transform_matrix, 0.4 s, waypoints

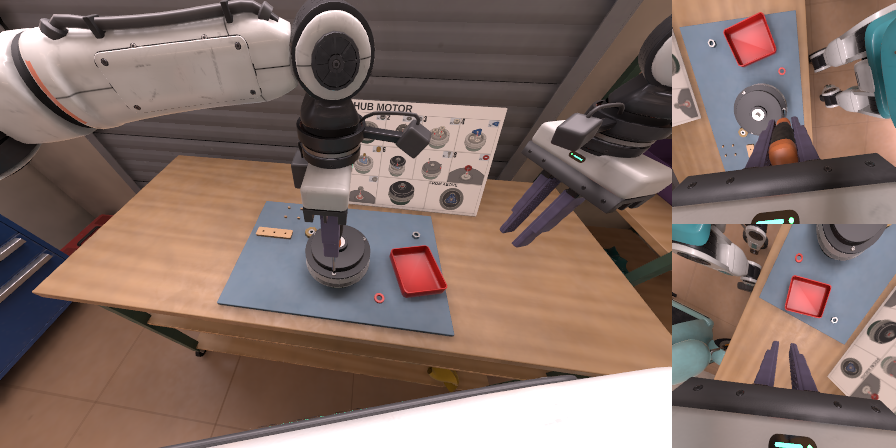R 342 -353 210, 0 1 -100, 100 7 0, 20. L 372 -38 208, 1 0 -100, -97 24 -1, 29. Base. Head -8 49. Camera 147 -11 511, 65 -9 -75, -14 -99 0
right matrix: -0.075 0.997 0.000 0.342 0.997 0.075 0.005 -0.353 0.005 0.000 -1.000 0.210; gripper: 0.020
left matrix: -0.244 -0.970 0.008 0.372 -0.970 0.244 0.002 -0.038 -0.004 -0.007 -1.000 0.208; gripper: 0.029
base: 0.000 0.000 0.000
head: -0.143 0.855

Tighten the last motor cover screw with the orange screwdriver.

left matrix: 0.642 -0.766 0.001 0.370 -0.766 -0.642 -0.005 -0.038 0.004 0.003 -1.000 0.208; gripper: 0.000
